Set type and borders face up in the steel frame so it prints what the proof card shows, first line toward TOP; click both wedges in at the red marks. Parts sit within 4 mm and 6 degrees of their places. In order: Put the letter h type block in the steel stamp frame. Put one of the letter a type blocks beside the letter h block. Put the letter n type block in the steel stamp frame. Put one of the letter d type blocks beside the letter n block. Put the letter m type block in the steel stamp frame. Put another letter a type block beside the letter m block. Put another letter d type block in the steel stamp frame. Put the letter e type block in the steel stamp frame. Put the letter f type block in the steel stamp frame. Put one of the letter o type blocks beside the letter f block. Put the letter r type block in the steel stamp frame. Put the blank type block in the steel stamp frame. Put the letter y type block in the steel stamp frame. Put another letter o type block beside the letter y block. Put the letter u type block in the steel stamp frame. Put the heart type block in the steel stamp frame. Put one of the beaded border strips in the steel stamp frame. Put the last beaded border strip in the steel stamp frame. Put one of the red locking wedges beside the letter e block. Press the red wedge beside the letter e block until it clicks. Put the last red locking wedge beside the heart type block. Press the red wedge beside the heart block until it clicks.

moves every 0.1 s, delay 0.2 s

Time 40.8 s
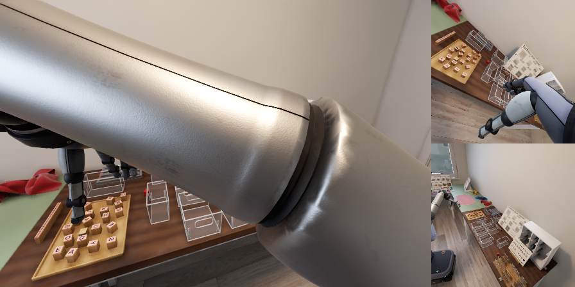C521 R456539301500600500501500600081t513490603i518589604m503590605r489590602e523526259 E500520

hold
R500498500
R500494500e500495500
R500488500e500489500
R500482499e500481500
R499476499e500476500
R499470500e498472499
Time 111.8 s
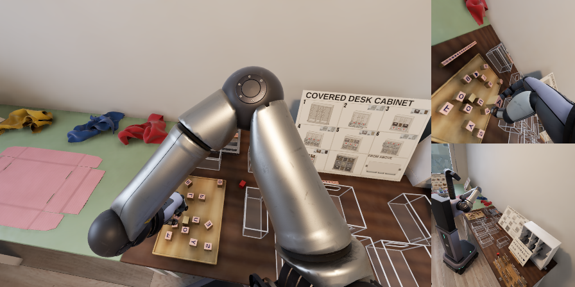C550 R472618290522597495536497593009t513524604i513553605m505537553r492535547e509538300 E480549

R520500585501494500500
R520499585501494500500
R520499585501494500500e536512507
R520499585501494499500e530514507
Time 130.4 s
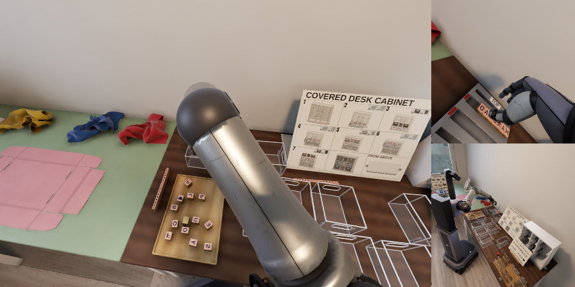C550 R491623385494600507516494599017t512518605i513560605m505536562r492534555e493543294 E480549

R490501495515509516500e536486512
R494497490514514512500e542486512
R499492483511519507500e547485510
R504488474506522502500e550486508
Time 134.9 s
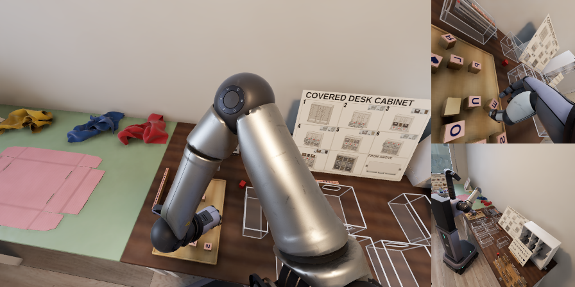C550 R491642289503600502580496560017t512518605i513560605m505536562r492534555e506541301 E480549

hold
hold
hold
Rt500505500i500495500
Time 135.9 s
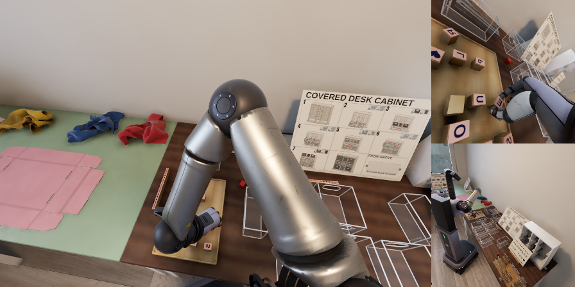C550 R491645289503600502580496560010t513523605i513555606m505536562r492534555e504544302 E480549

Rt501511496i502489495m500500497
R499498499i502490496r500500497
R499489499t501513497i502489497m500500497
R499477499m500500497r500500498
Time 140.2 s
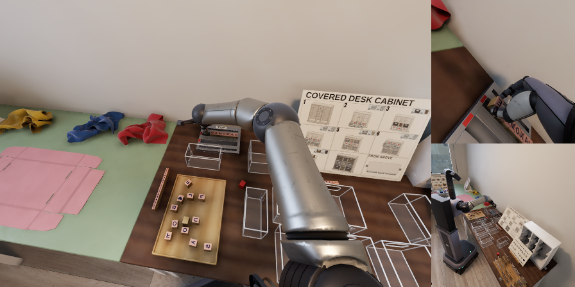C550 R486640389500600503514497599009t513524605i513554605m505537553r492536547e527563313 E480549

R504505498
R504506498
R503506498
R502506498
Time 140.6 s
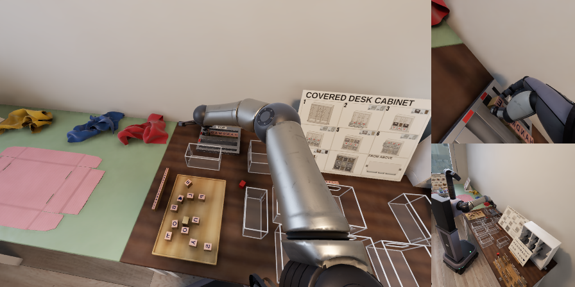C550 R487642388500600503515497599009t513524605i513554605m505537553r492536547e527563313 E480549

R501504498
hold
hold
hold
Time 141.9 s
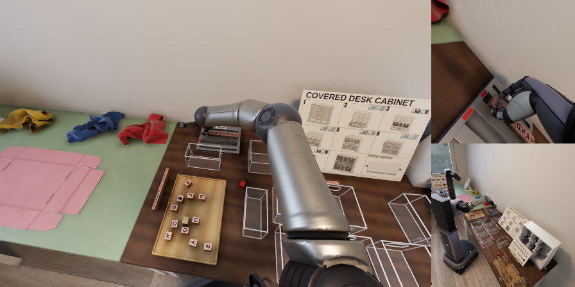C550 R488642388500600503515497599013t512521605i513558606m505537553r492536547e528562313 E480549

R488453455m500500505r500499505
R484470437500497499500m500500504r500499504
R481484425500492499500m500499503e517466485
R480494418500481499500m500500502r500500502
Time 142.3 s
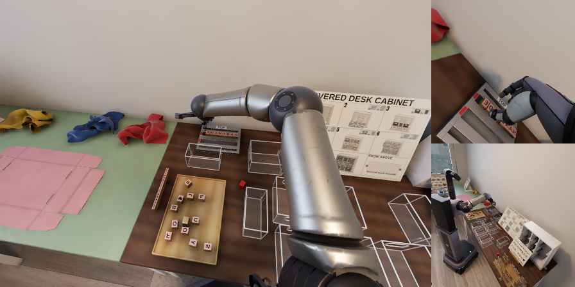C550 R486626381500600503515497599018t512519605i513561606m505537559r492535552e533550310 E480549

R480498415500469500500r500500501
R479499414499456500500
R479500413499446500500
R478500413499440499500e532494488
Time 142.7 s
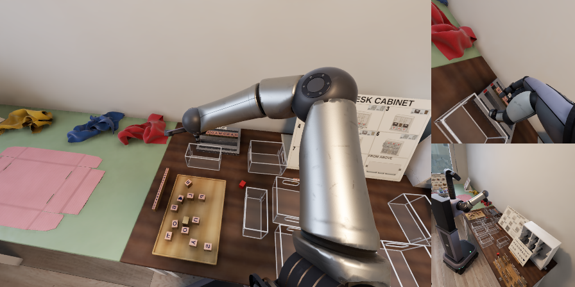C550 R480623358500600504499496600018t512518605i513561606m505536562r492534555e539540305 E480549

R478501413499438500500e526494489
R478500413499437500500e516492490
R479500413499436500500
R478500413499436500500
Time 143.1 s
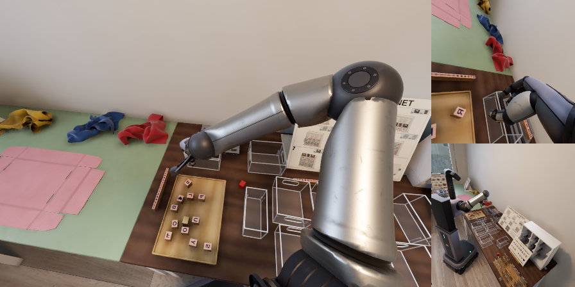C550 R473622331499600503443496582018t512518605i513561606m505537562r492534555e549537301 E480549

R478501414499436500500
R479501419499437500500
R481501426499437500500
R486501442499437500500
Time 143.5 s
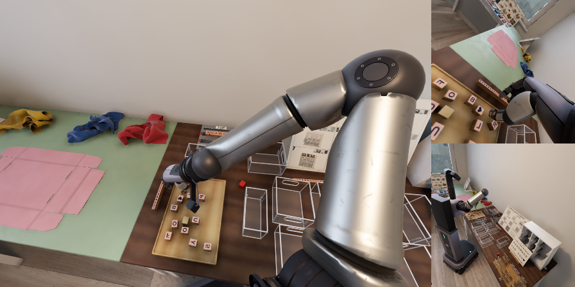C550 R466622304497600502404497527018t512518605i513561606m505537562r492534555e546531297 E480549

R491501458499436500500e433481474
R495501476499436499500e440492480
R498501488499437499500e447502488
R500500496499439499500e455509495
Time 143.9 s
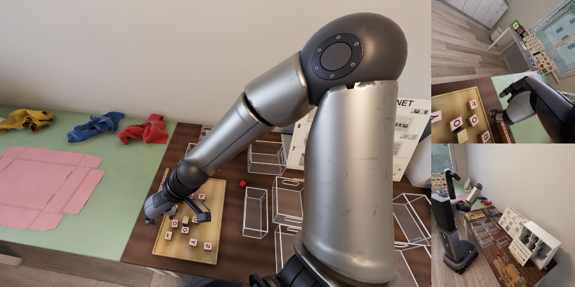C550 R461623284496600500409496460018t512518605i513561606m505537562r492534555e526520290 E480549

R501502499499443499500e461514500
R501508500500452499500
R500517500500464499500
R500530499500478500500
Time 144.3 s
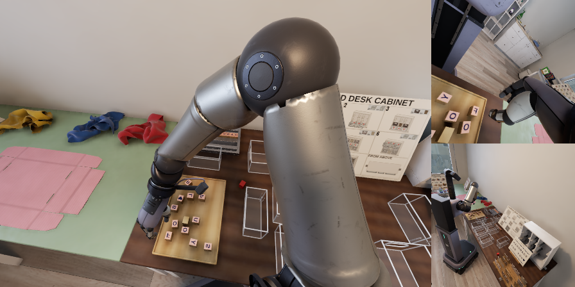C550 R460623281498600497454497411018t512518605i513561606m505537562r492534555e511522287 E480549

R500539499500489500500
R500539499
R500531500
R499518499
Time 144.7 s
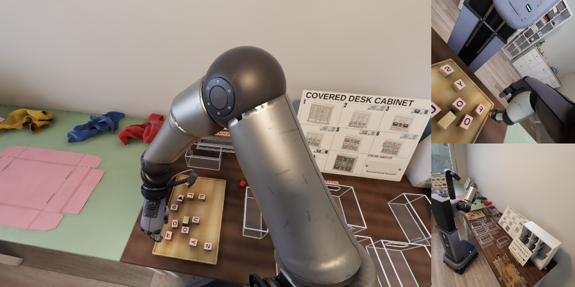C550 R461630281500600497485497401018t512518605i513561606m505537562r492534555e503529290 E480549

hold
R500502499
hold
hold
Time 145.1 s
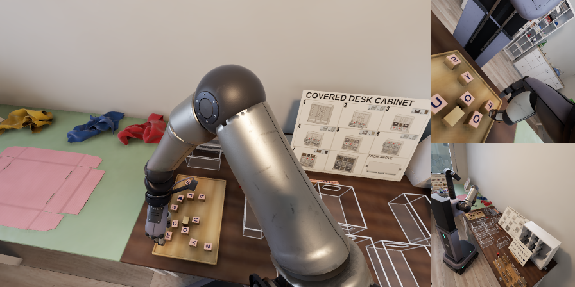C550 R460638281500600497486497401018t512518605i513561606m505537562r492534555e500534293 E480549

hold
hold
R500500500e497500498
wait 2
R500500500
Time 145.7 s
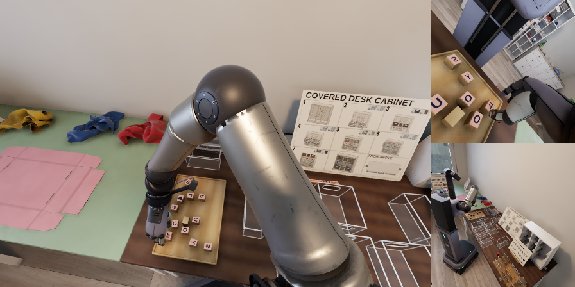C550 R460638281500600497485497401018t512518605i513561606m505537562r492534555e500534293 E480549

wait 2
R499502499
R497505499
R496508498
R496510499
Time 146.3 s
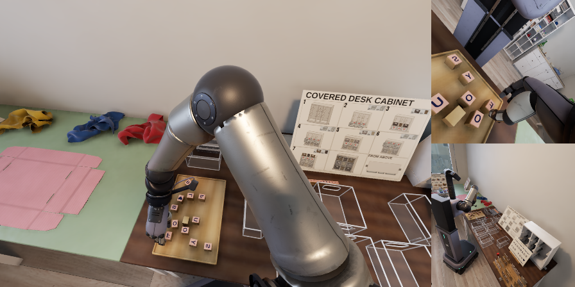C550 R461639282500600497485497401018t512518605i513561606m505537562r492534555e500534293 E480549

R497512499
R498513499
R499512499
R500509499
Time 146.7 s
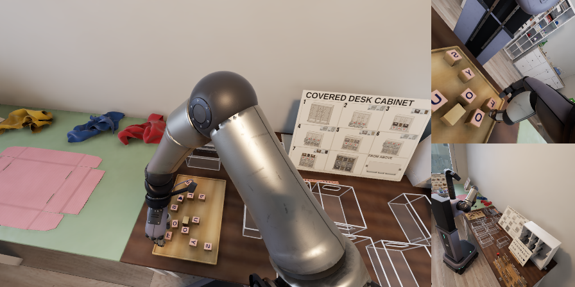C550 R459641281500600497485497401018t512518605i513561606m505537562r492534555e498537294 E480549

hold
R500502500
hold
hold
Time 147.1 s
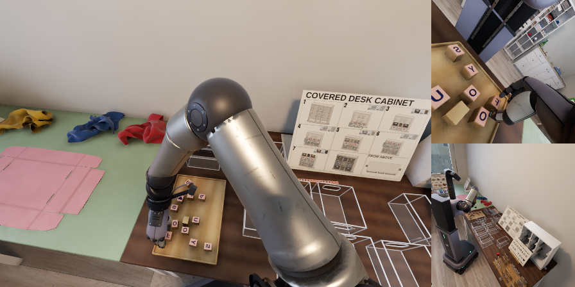C550 R459645281500600497485497401018t512518605i513561606m505537562r492534555e497540295 E480549

hold
Rt501506500i500494500
hold
Rt500506500i500494500
Rt500505500i500494500
Rt500501499i500497499
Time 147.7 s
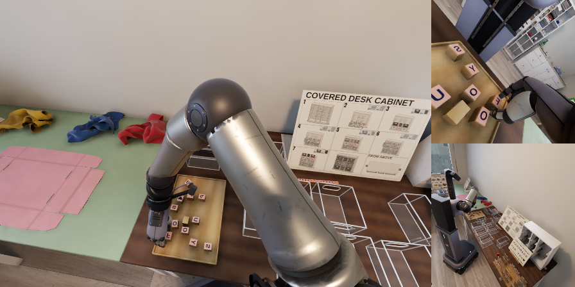C550 R459645281500600497485497401012t513522605i513557606m505537562r492534555e497540295 E480549

Rt501505498i501493498r500500499
Rt501510497i502490497m500500497r500500497
Rt501512497i502489497
R500494499
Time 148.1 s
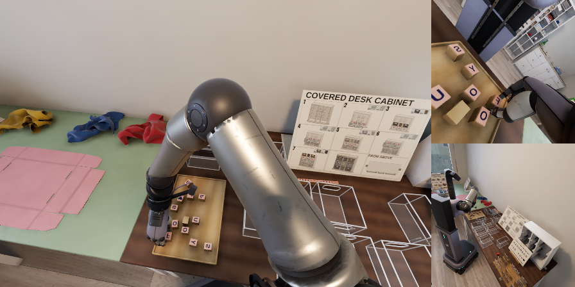C550 R459645281500600497485497401010t513523605i513555605m505537562r492534555e497540295 E480549

R500484499m500500497r500500498
R500468499i501489497r500500498
R500452499m500500497r500500498e514466482
R501445502500502500500e519462479
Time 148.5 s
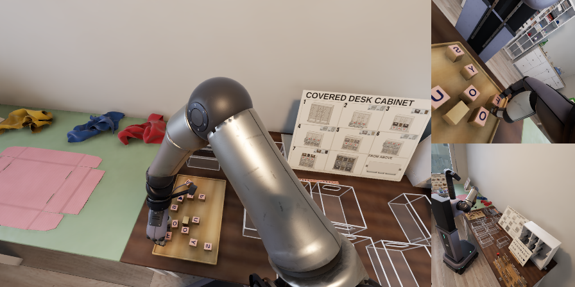C550 R459644281500600497485497401008t513524604i513554605m505537559r492534552e498539295 E480549

R504446506500507500500m500500497r500500498e523464481
R510458515499516500500e530472489
R519474529499529500500e537481499
R527488543499542500500m500501498r500501498
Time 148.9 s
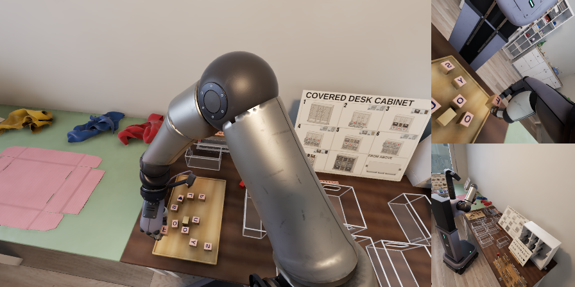C550 R460628282499600497483497401009t513524604i513554605m505537556r492534550e503528289 E480549

R533496554500552500500
R537499559500558500500
R539500562500561499500e552494504
R540500563500563499500r500501499e549496500
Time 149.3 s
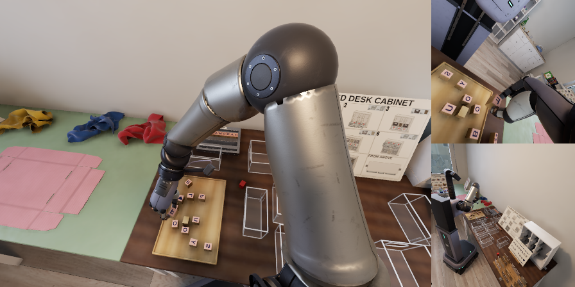C550 R467622293498600497447496415009t513524604i513554605m506538553r492535548e516523290 E480549

R540500563500563499500e544497497
R540499563501563500500e542499496
R540499563501563500500e538500496
R540499564501563500500e535503497
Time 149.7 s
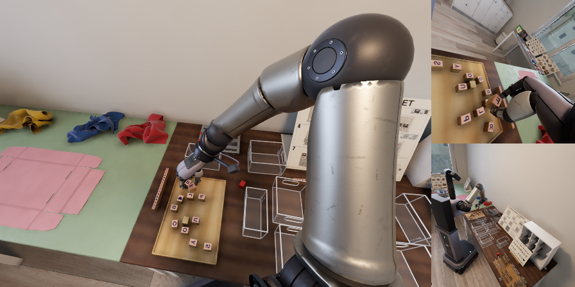C550 R479622313497600498406496467009t513524604i513554605m506538553r492536547e532521291 E480549

R540499563500563500500
R539499563500563499500
R539499563500563499500
R539499564501563499500
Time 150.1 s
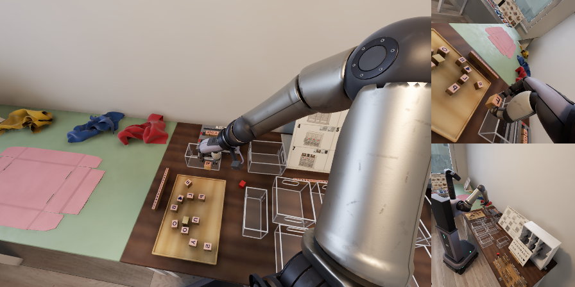C550 R492622334496600501406496535009t513524604i513554605m506538553r492536546e544522290 E480549

R539500564501563499500e527528516
R538506562501561499500
R535516558501557500500
R528529549501548500500
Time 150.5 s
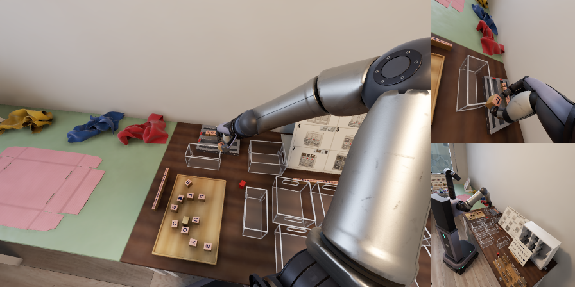C550 R504622354498600502451497587009t513524604i513554605m506538553r492536546e553528292 E480549

R520541537502536500500
R511543523501522499500
R504537511501511499500
R500525504
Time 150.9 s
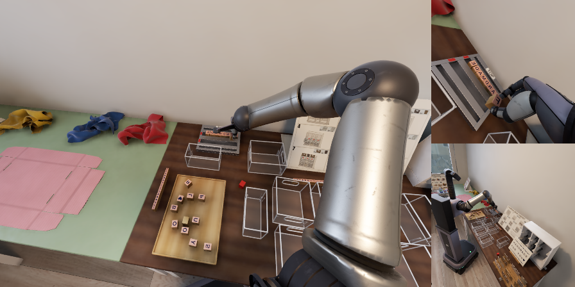C550 R515630370500600502505498600009t513524604i513554605m506538553r492536546e550538301 E480549

hold
R499505500501500500500
hold
hold
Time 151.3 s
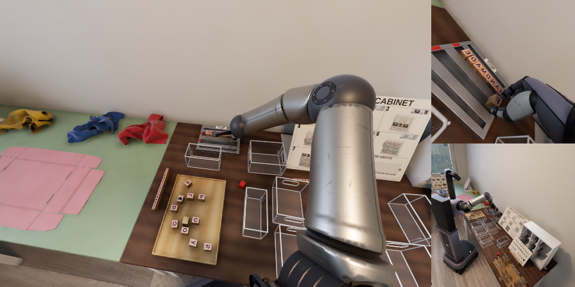C550 R517640373501600503515497599009t513524604i513554605m506538553r492536546e546545306 E480549

R499499499
hold
R501500498500502500500
R502502498501505500500
R503504498
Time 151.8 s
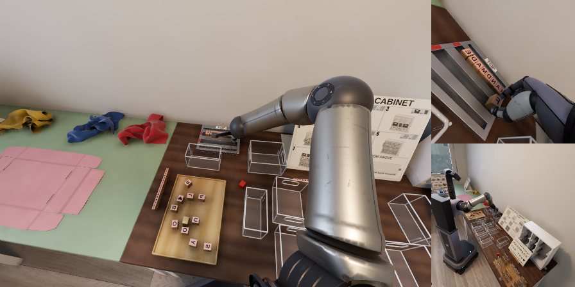C550 R517641373501600503515497599009t513524604i513554605m506538553r492536546e546545306 E480549

R504505498
R504505498500501500500
R504505498
R503506498
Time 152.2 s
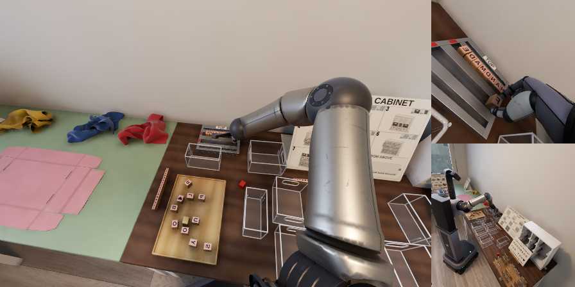C550 R518642373501600504519496598009t513524604i513554605m506538553r492536546e546546306 E480549

R502506499
R501505499
hold
hold
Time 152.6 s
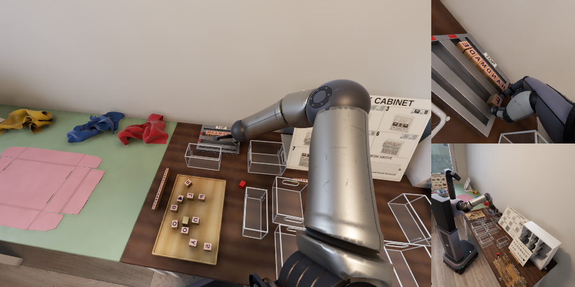C550 R519644373501600504519496598009t513524604i513554605m506538553r492536546e547547307 E480549

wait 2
Rt501510497i502490497
R499499499t500504499i500495499
R499498499t500499500i500501500
R499496499t500498500i500502500
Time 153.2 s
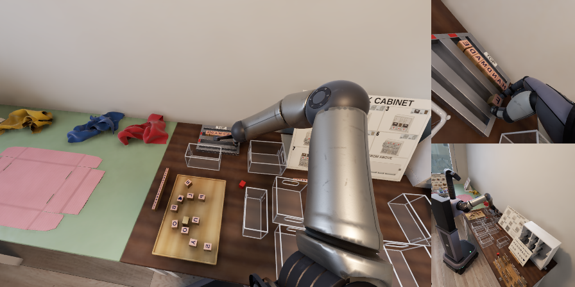C550 R519645373501600504519496598009t513524604i513554605m506538553r492536546e547547307 E480549

R499488499t500497500i500503500
R499478499t500496500i500503500
R498461496500502500500t500496500i500504500m500499503r500499503e506476486
R495448490500505500500m500499506r500498505e506468481
